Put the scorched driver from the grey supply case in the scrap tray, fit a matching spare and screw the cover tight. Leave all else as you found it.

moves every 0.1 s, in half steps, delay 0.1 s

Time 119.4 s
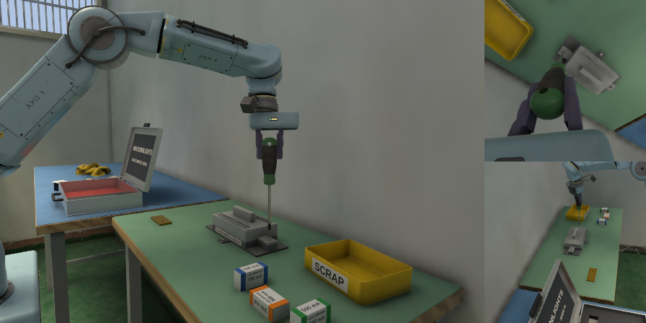C507 R511516417498598482403503524031e434459404

R508502515502618500500
R510500514502618500500
R513500510500618500500
R515502506500612500500
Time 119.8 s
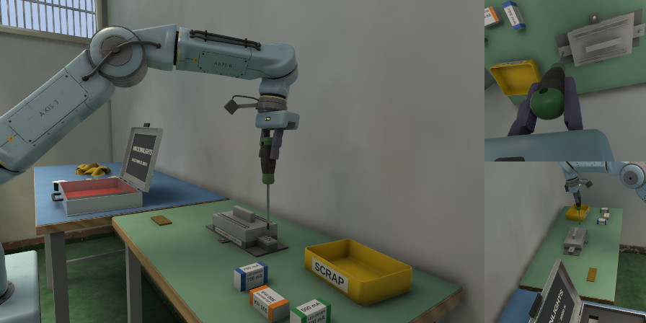C507 R513516421485598491459502591031e441467408

R516500502500608500500
R516498498500606498500
R515500496500604498500
R513500494500602500500
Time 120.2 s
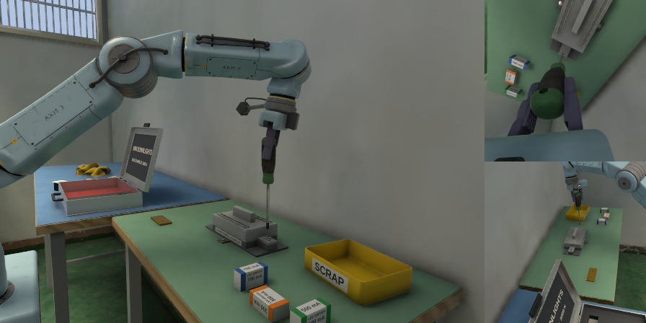C507 R517516422483598505540502591031e445471409

R512500490500602500500
R510500489500602500500
R506498487500602498500
R504498484500602498500
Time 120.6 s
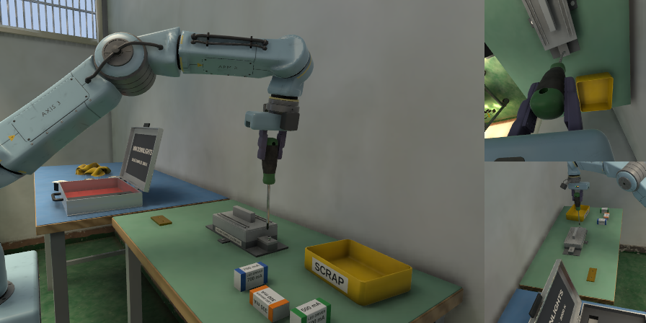C507 R519516420491598516593503536031e442469410

R500498484500604500500e471486534
R498500486500604500500
R496500487500606498500
R492498485500606498500
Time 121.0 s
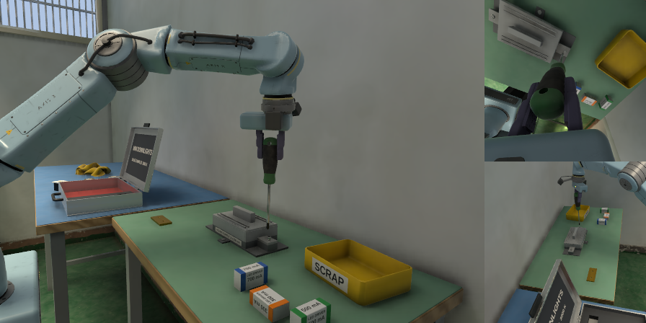C507 R520516417505598517591503459031e436465417

R488498486500608500500
R487500492500606500500
R485500494500608498500
R484500498500610498500
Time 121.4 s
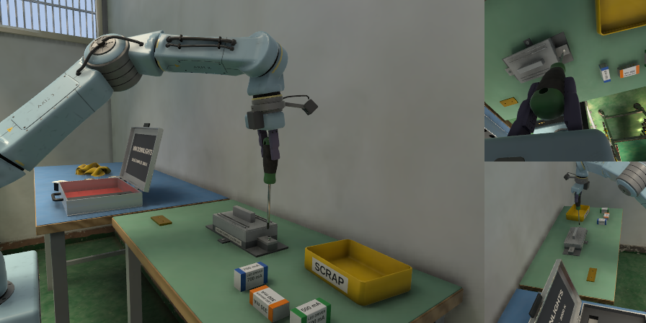C507 R517516414516598508533502406031e430465427

R484498500500608500500
R486500502500588500500
R490500502500564500500e506542541
R496500501500534500500e508532526
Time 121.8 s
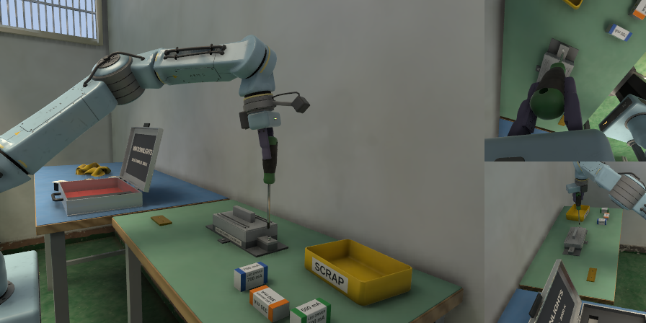C507 R514516413517598495458502409031e427473440

R500502502500512500500
hold
hold
R505512497
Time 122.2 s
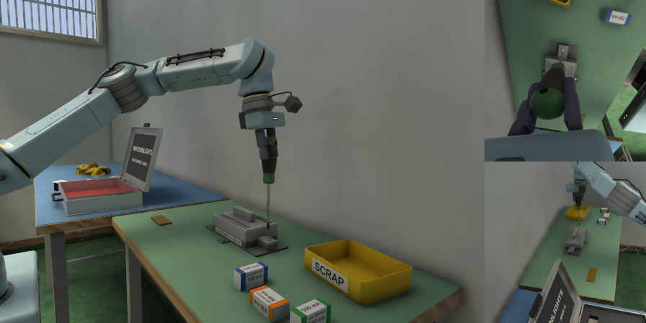C507 R513516414516598492444503417031e428477443

R507524493
R507526495
R502518498500496502500
R502510500500476502500
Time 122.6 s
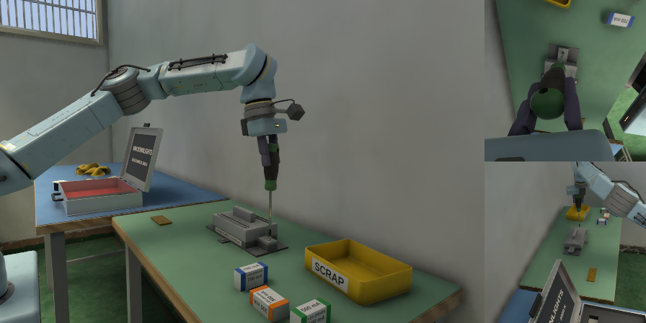C507 R515520413516598492444502417031e430479444

R507504497500452500500
R512504498500422500500
R516504500500398502500
R518504503500388502500
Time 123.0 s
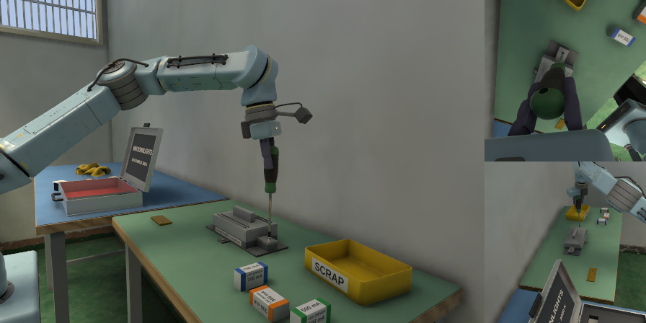C507 R516521413518598498476502403031e429474439

R515504506500388502500
R513504510500390502500
R510504512500392502500
R508506513500392502500
